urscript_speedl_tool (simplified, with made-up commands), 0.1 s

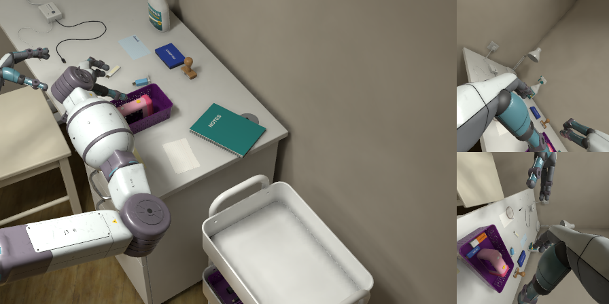R -312 1293 1345, 63 65 43, -56 0 83, 108, tips 21 -6 153, 30 122 154, 6 122 155. L -526 1289 1396, 97 19 17, 16 7 -99, 119, tips 21 13 152, 30 -130 154, 6 -130 154. Camera 1521, 2 77 64, 100 -3 0

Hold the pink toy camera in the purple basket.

right: speedl(in_tool([0.063, 0.000, 0.052, 0.00, 0.00, 0.00]), a=5)
right: rq_move(23)
right: set_thumb([0.000, 0.000, 0.000])
right: set_index([0.000, 0.000, 0.000])
right: set_middle([0.000, 0.000, 0.000])
left: speedl(in_tool([-0.086, 0.004, 0.023, 0.00, 0.00, 0.00]), a=5)
left: rq_move(0)
left: set_thumb([0.000, 0.000, 0.000])
left: set_index([0.000, 0.000, 0.000])
left: set_middle([0.000, 0.000, 0.000])
